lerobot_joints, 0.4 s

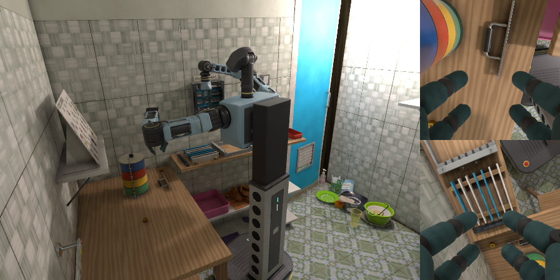R joints 118 19 -85 91 -63 103 112, 404 -20 450, -1 0 -100, -80 60 1, 22, tips 19 -19 131, 19 19 131, -19 19 131, -19 -19 131. L joints 71 79 -70 114 87 -93 115, 420 353 238, 0 0 -100, -16 -99 -1, 40, tips 19 28 131, 19 -28 131, -19 -27 131, -19 28 131. Torso joints 754. Base. Camera -806 987 817, 71 -60 -37, -66 -75 -5
{"right_j1.pos": 117.8, "right_j2.pos": 19.3, "right_j3.pos": -84.7, "right_j4.pos": 90.7, "right_j5.pos": -62.7, "right_j6.pos": 103.1, "right_j7.pos": 112.4, "right_grip.pos": 20, "right_thumb_x.pos": 18.5, "right_thumb_y.pos": -19.1, "right_thumb_z.pos": 130.7, "right_index_x.pos": 18.6, "right_index_y.pos": 19.4, "right_index_z.pos": 131.3, "right_middle_x.pos": -18.6, "right_middle_y.pos": 19.1, "right_middle_z.pos": 130.8, "right_ring_x.pos": -18.6, "right_ring_y.pos": -19.1, "right_ring_z.pos": 131.0, "left_j1.pos": 71.2, "left_j2.pos": 78.5, "left_j3.pos": -69.9, "left_j4.pos": 113.7, "left_j5.pos": 86.8, "left_j6.pos": -92.8, "left_j7.pos": 115.4, "left_grip.pos": 36, "left_thumb_x.pos": 18.6, "left_thumb_y.pos": 27.9, "left_thumb_z.pos": 131.1, "left_index_x.pos": 18.6, "left_index_y.pos": -28.3, "left_index_z.pos": 131.3, "left_middle_x.pos": -18.6, "left_middle_y.pos": -27.2, "left_middle_z.pos": 130.6, "left_ring_x.pos": -18.6, "left_ring_y.pos": 27.6, "left_ring_z.pos": 130.8, "t1.pos": 753.9, "forward.pos": 0.0, "left.pos": 0.0, "turn_left.pos": 0.0}

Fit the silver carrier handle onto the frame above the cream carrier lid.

{"right_j1.pos": 117.9, "right_j2.pos": 19.2, "right_j3.pos": -84.7, "right_j4.pos": 90.6, "right_j5.pos": -62.6, "right_j6.pos": 103.2, "right_j7.pos": 112.4, "right_grip.pos": 20, "right_thumb_x.pos": 18.5, "right_thumb_y.pos": -19.9, "right_thumb_z.pos": 130.8, "right_index_x.pos": 18.6, "right_index_y.pos": 19.4, "right_index_z.pos": 131.3, "right_middle_x.pos": -18.6, "right_middle_y.pos": 18.5, "right_middle_z.pos": 130.8, "right_ring_x.pos": -18.6, "right_ring_y.pos": -19.5, "right_ring_z.pos": 131.0, "left_j1.pos": 66.1, "left_j2.pos": 74.6, "left_j3.pos": -79.8, "left_j4.pos": 109.9, "left_j5.pos": 79.6, "left_j6.pos": -80.1, "left_j7.pos": 111.4, "left_grip.pos": 36, "left_thumb_x.pos": 18.6, "left_thumb_y.pos": 27.7, "left_thumb_z.pos": 131.1, "left_index_x.pos": 18.6, "left_index_y.pos": -28.5, "left_index_z.pos": 131.3, "left_middle_x.pos": -18.6, "left_middle_y.pos": -27.0, "left_middle_z.pos": 130.5, "left_ring_x.pos": -18.6, "left_ring_y.pos": 27.3, "left_ring_z.pos": 130.7, "t1.pos": 752.9, "forward.pos": 0.0, "left.pos": 0.0, "turn_left.pos": 0.0}
